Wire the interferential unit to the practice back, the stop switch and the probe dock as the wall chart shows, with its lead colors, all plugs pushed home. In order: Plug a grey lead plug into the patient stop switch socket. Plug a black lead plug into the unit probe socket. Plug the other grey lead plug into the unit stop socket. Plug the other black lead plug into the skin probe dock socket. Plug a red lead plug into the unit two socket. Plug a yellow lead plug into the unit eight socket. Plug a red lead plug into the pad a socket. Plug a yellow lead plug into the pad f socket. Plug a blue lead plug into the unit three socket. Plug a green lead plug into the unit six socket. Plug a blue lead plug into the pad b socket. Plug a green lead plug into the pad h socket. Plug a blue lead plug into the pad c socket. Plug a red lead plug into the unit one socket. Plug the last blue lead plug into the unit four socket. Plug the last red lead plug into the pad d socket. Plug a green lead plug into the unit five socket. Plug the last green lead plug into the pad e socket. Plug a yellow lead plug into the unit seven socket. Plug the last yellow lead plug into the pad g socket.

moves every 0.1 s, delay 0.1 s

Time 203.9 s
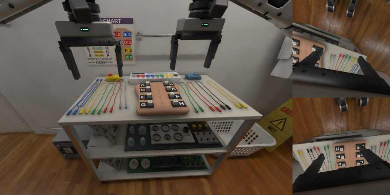C533 R536528337500600500401500484110e588505299 L466530325500600500401500483110e415507284 E491533

hold
B500500497
B501500488
B503500476
B504500464
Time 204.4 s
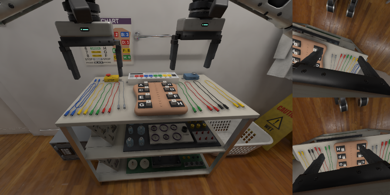C533 R536528337500600500401500484110e588505300 L466530325500600500401500483110e415507284 E491533

R501500500 L501500501 B505500453
B506500444
R501500500 L501500500 B506499437
B507499431
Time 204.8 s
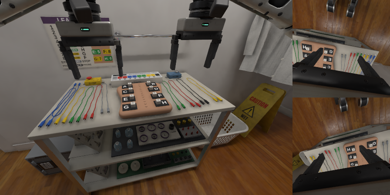C533 R536528337500600500401500484110e586505301 L466530325500600500401500484110e414507282 E491533

R501500500 B507500427
B508500425
R500500499 L500500500 B508499425
B507499427
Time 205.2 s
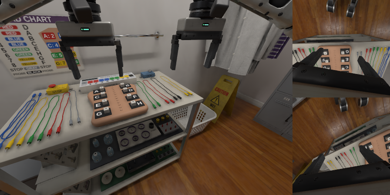C533 R536528337500600500401500484110e586505301 L466530325500600500401500484110e414507282 E491533

B507500432
B506500438
B506500445
R500500500 B505499454
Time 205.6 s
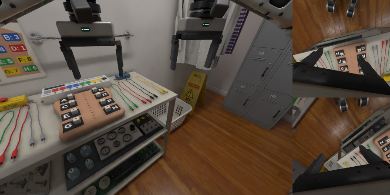C533 R536528337500600500401500484110e587505301 L466530325500600500401500484110e414507282 E491533

B504500465
B502500476
R499500500 L499500499 B501500488
R499500500 L499500499 B505500503
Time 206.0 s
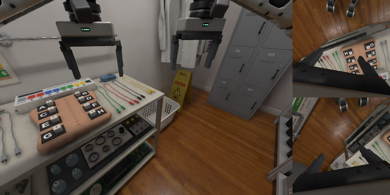C533 R536528337500600500401500484110e588505300 L466530325500600500401500484110e415507284 E491533

B516500522
R498501502 L498501501 B530501539
R498501503 L498501502 B540502550
B542502553
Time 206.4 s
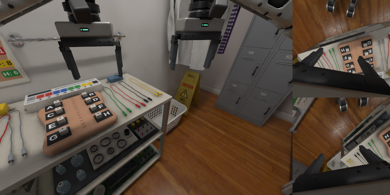C533 R536528337500600500401500484110e590505296 L466530324500600500401500483110e417507284 E491533

B537501547
B525501533
B511501515
L501499498 B502500510
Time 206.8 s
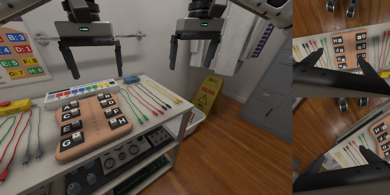C533 R536528337500600500401500484110e589505298 L466530324500600500401500484110e416507284 E491533

R502499498 B502500521
R500500500 B506500538
L498501501 B509501552
B511501562
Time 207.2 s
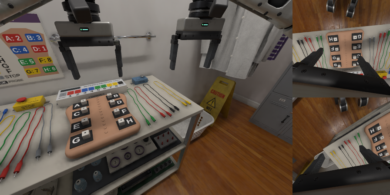C533 R536528337500600500401500484110e590505297 L466530324500600500401500483110e417507286 E491533

R499500500 B513500566
B513500566
L500500500 B512501563
B510501555
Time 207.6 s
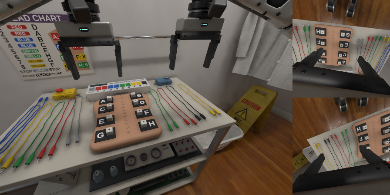C533 R536528338500600500401500484110e590505297 L466530324500600500401500483110e417507286 E491533

B508500542
B505500527
R502500499 L502500500 B502500512
B507500502
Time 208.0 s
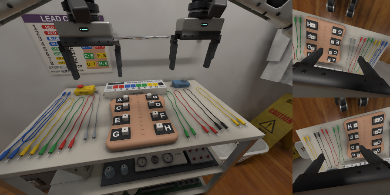C533 R536528337500600500401500484110e588505299 L466530324500600500401500484110e415507284 E491533

B517500499
B523500500
B516500500
hold
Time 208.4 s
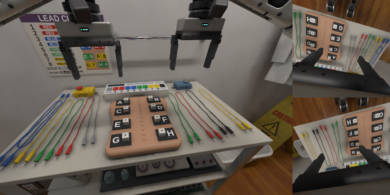C533 R536528337500600500401500484110e589505298 L466530324500600500401500483110e415507283 E491533

L501498498
hold
hold
hold
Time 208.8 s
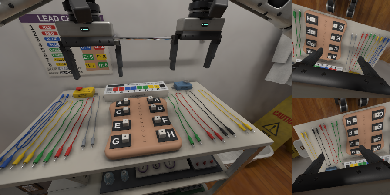C533 R536528337500600500401500484110e588505300 L466530325500600500401500484110e415507284 E491533

hold
E507509
E521528
E535547
E537550
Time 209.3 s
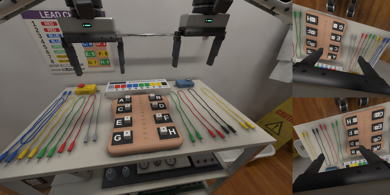C535 R539527337500600500401500487110e590504297 L469529326500600500401500486110e417506287 E492535

E526536
hold
hold
hold
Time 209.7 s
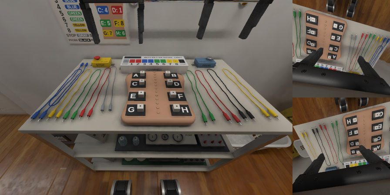C545 R552523332500600500400500499110e598501287 L482525331500600500400500499110e425503299 E500545

hold
hold
hold
R506503497498507500460e505498495 L497503498498507500460e496499498
R513507493497516500460e510495489 L494507497496515499460e492497496
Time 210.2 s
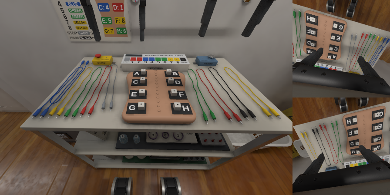C546 R553523332500600500400500501110e599500287 L482525331500600500400500501108e426502300 E500546

R518510490495523499460e513492483 L492509496495521498460e489495494
R521512488494527499460e513489480 L491511495494525498460e489493493
R523513488494528498460e512487479 L490512495494528497460e489492492
R522513488493529497487e509488481 L490513495494528496479e490493493
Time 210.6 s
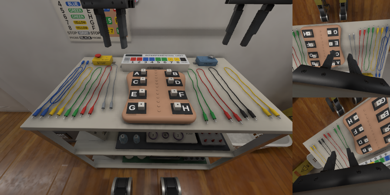C546 R562528328500600492407503537022e604497280 L478530329501600491406504535030e421500297 E500546

R521513489493529496500e508495486 L490513495493528495500e491495494
R520514490494529496500e509502490 L491513495493528495500e493501497
R520515490494529495500 L492513496494528494500e494503499
R518514490493529494500 L492514496494528493500e494507501
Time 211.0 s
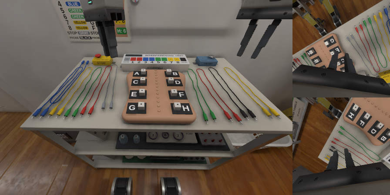C546 R571534323500598482433513573020e608495273 L474536327503598480430516570020e417499295 E500546

R517514490493529493500 L492514496494527492500e494512503
R516515491493528493500 L493514496494527491500e494513503
R516515492494528492500 L493514496494527491500e496509502
R515515492494528491500 L493515496494527491500e496510502
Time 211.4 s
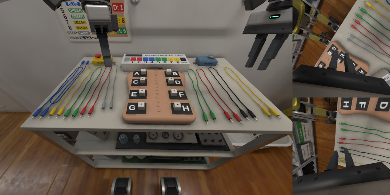C546 R579541318499596471473527592020e611497270 L471542325505595470468530590020e414503296 E500546

R514515493493528490500 L494515497495527489500e496513503
R513516493493528490500e504508501 L494515497495526488500e496514503
R512516494493527489500 L495515497495526488500e498508502
R511516494494526488500 L496516497495526488500e500508503
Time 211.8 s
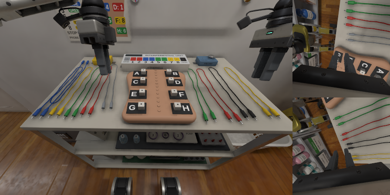C546 R585548315499592462519538591020e613499270 L468549323506591460512540591020e413508297 E500546

R510517495494526487500 L495516498495525487500
R510517495493527487500 L495516498495525486500
R509516496493526486500 L496516498495525485500e500511503
R507517496494525486500 L497516498495524484500e501507502
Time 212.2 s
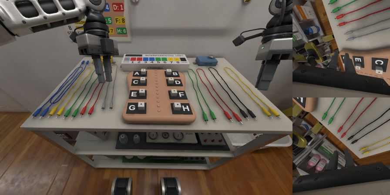C546 R590556313500588452560538570020e613501271 L466556322507586450554539575020e412514298 E500546

R506517496494525485500 L497516498495524484500
R506517497494525484500e500510507 L497517499495524484500
R505518498494525484500 L498518499495523483500e503512503
R504518497493524484500e498510509 L499518499496522482500e504509503
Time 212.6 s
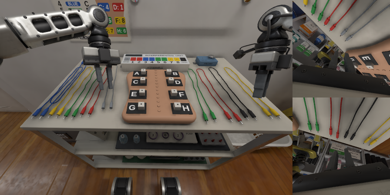C546 R592563311500583444589525537020e613504274 L465564322507580441585526546020e413520300 E500546

R503517498493523483500e497511510 L499516499496521482500e504513503
R502517499494521484500 L499516499496519483500e504515503
R501516500496514489500 L499515500497513488500e504508502
R501514499498507493500 L499514500499507493500e503502502
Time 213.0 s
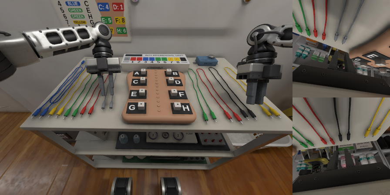C546 R593571311499577436600504504020e611508278 L464571321509574433598504517020e415525301 E500546

R501509499500503497500e502505501 L500508500500503497500
Re503505499
R500500500500500500500
hold
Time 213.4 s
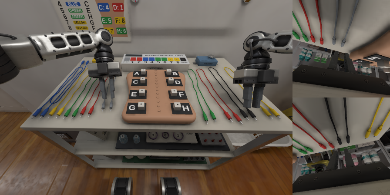C546 R594574310499577436600500499020e611510279 L464574321509573432599500513020e416526302 E500546

L500501500
L500507500
L500513500
L499517501
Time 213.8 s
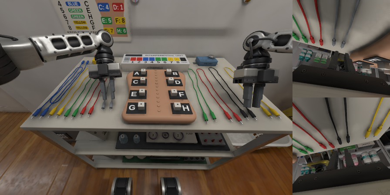C546 R594574310500577436600500499020e611510279 L464576321509573432599500513020e416526302 E500546

L499518501500499500500
L500515500
L500510500
L500505500
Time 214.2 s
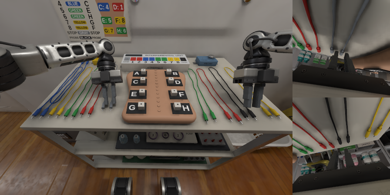C546 R594574310500577436600500499020e611510279 L464583321509573432599500514020e416530302 E500546

hold
hold
L500500500500500500480
hold
hold
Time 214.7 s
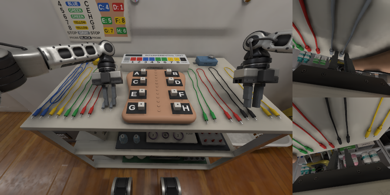C546 R594574310500577436600500499020e611510279 L464584321509573432599500514011e416531302 E500546

hold
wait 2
L500488502e500491500
L499475504502500500500e499483499
L498467509508500501500
